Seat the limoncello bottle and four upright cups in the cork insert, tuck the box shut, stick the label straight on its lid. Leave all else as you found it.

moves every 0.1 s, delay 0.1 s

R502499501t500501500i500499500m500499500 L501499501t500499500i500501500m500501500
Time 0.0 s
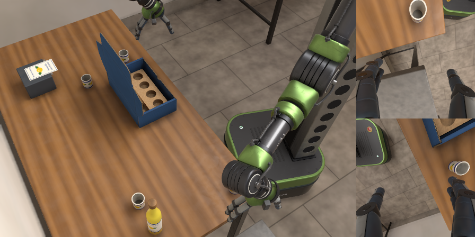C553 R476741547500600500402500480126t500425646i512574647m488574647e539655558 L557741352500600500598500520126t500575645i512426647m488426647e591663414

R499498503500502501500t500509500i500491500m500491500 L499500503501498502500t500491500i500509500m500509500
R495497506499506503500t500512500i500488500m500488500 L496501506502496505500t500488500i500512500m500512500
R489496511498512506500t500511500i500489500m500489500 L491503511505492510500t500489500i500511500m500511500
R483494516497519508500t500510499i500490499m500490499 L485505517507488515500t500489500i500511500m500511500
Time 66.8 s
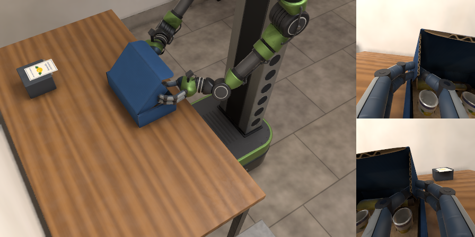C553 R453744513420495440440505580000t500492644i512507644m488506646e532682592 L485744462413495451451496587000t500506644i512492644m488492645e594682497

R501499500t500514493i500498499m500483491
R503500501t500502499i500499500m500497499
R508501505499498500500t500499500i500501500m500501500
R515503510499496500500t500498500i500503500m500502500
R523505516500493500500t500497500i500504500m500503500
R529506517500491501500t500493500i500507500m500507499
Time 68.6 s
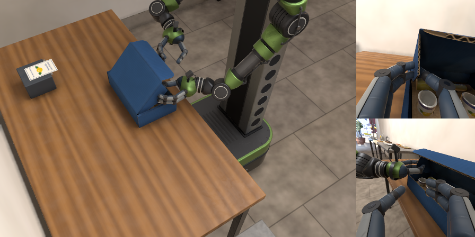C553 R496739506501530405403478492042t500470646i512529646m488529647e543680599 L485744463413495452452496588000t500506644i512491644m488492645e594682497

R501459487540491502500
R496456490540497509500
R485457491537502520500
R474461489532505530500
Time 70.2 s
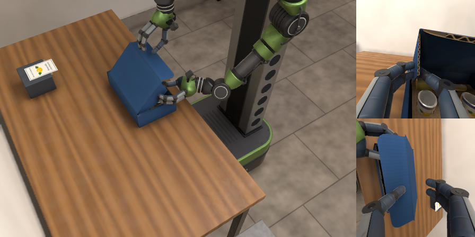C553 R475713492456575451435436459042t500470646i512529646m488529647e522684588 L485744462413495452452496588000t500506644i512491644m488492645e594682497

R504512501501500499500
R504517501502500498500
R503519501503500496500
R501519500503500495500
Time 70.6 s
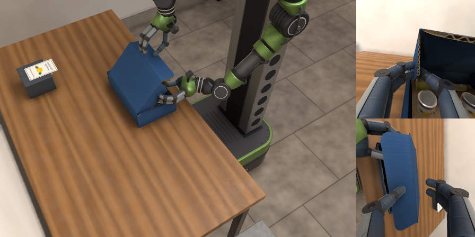C553 R476718492458577452434438458042t500470646i512529646m488529647e522684588 L485744462413495452452496588000t500506644i512491644m488492645e594682497

R498519498504500494500
R494518497504500493500
R492518495504500493500t500498500
R491517495503500495500
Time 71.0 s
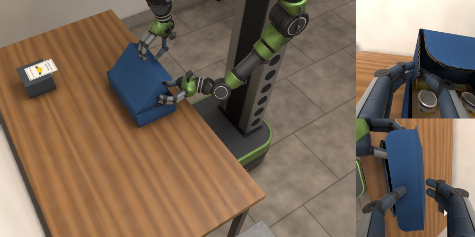C553 R475724491464582456429445455040t500472645i512529646m488529647e520684584 L485744463413495452452496588000t500506644i512491644m488492645e594682497

R492514495502500497500t500497501
R494510497501500498500
Rt500498501
R499502500
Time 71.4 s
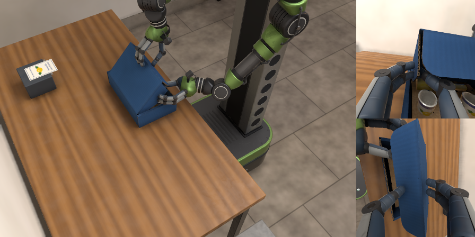C553 R473728490467585458427449454042t500469646i512529646m488529647e518684581 L485744462413495452452496588000t500506644i512491644m488492645e594682497

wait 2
Lt500489494i500502500m500513494
L502500502t500499500i500501500m500501500
L508501505500502501500t500501500i500499500m500499500
L515503509500505501500t500502500i500497500m500498500
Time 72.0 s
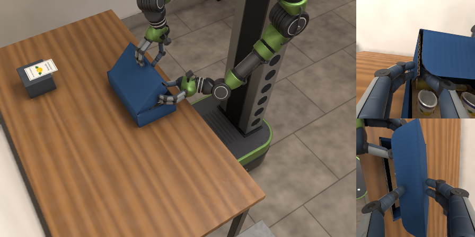C553 R473728490467585458427449454043t500469646i512529646m488529647e518684581 L485744463412495452452495588000t500508645i512490645m488490646e594682497

L525506514500508500500t500503499i500496499m500497499
Rt500501500 L532506517500510500500t500504500i500496500m500498499
L532504510501509500500t500503500
L529501499501508500500
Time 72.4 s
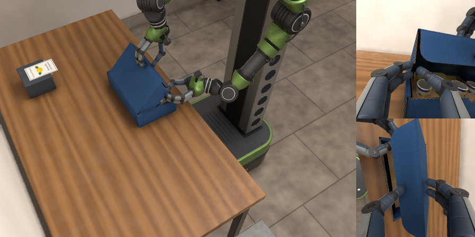C553 R473728490467585458427449454043t500469646i512529646m488529647e518684581 L495746467408495461461495592008t500511644i512486645m488487645e596681502

L524499488501506499500t500504501i500500501m500498501
L521499481501505497500t500504501m500498501
Rt500501499 L519499476502505495500t500504501i500500501m500498501
Rt500502499 L515500474503507493500i500499501m500498501
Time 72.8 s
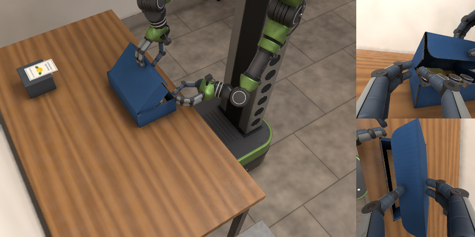C553 R473728490467585458427449454043t500469646i512529646m488529647e518684581 L502746462405498468468494595012t500515645i512485646m488486646e591681509

L503502473504510487500
L488503472505514480500t500501500
L472501470506515471500t500501500
L460498467507514465500
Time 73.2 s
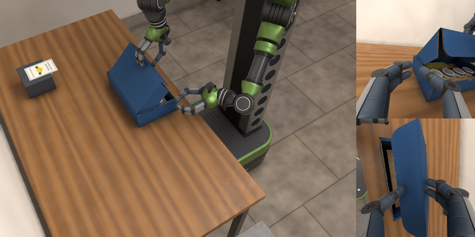C553 R473728490467585458427449454042t500470645i512529646m488529647e518684581 L500747453403519483481494598015t500516645i512484646m488485647e586682505

Rt500501501 L449492464509509464500
L441486463513504465500
L434482470520498468500
L429482482525494470500
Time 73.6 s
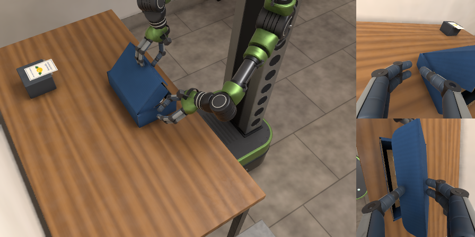C553 R473728490467585458427449454041t500470646i512529646m488529647e518684581 L482745441419558496485486598015t500517645i512484646m488485647e579684490

L428491501524490468500
L430500520518487465500
L438509537507484465500
L446513548497482469500
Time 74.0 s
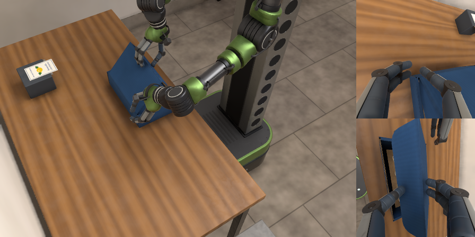C553 R473728490467585458427449454041t500470646i512529646m488529647e518684581 L458745444448585502463475589015t500517645i512484646m488484647e561681477

L455512552490482478500
L462509550487483486500
L470508541488487494500
R500501500 L478510531491491498500
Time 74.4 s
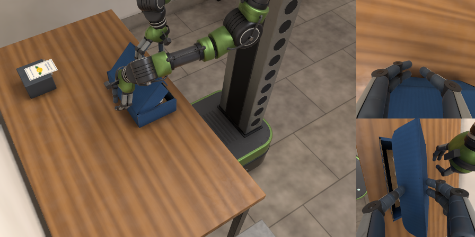C553 R473728490467585458427449454041t500470646i512529646m488529647e518684581 L444749460469594483443496582015t500517645i512484646m488484647e552679481

R501507501499500502500 L489514519495495500500
R502514501498500503500 L500517512
R504520502497500505500 L509513509
R505522502496500506500 L514507508
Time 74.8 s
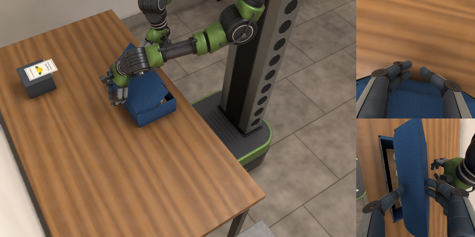C553 R473732490465583457429446455041t500471646i512529646m488529647e520684583 L442754465470593477439500579015t500517645i512484646m488484647e550679484

R506523503496500508500t500499500 L512502507
R506524504495500509500
R505525503494500510500
R505524503494500510500 L501500500
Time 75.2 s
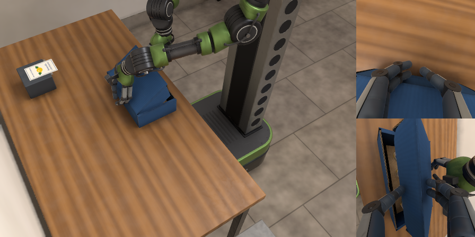C553 R475739491457577452434438458042t500470645i512529646m488529647e522683589 L444754467470593477439500579015t500517645i512484646m488484647e553680484

R504519503495500507500
R505514503
R505507503503500495500 Lm500499500
R506502503508500487500
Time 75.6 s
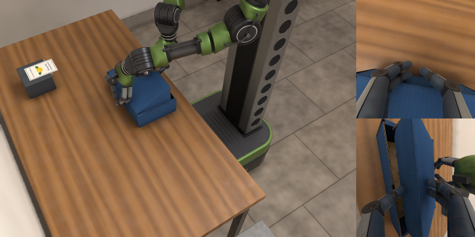C553 R477745492454574450437434460044t500469646i512529647m488531647e524683592 L444754467470593477439500579015t500517645i512484646m488485647e553680484

R507499504512500481500
R509500506514500478500
R511504507512500481500t500507498i500494499m500492498
R512509507509499485500m500492498
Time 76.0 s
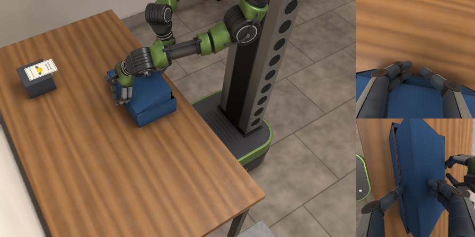C553 R479745494472588462424455452045t500470645i512530647m488534647e520684584 L444755467470593478439500579016t500517645i512484646m488484647e553680484

R512516507506500491500
R509520506503500495500t500497501i500501500m500496500
R507521504m500496500
R504519502m500495500
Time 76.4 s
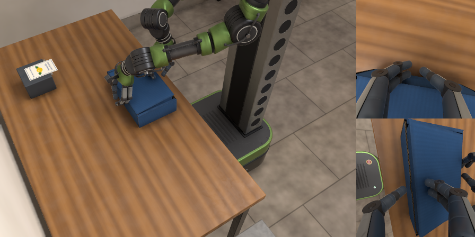C553 R482751496479592466421463450042t500471645i512528646m488533647e519684582 L445754467470593477439500579016t500517645i512484646m488484647e553680484

R502513501m500493500
Rm500493500
Rm500493500
Rm500492500
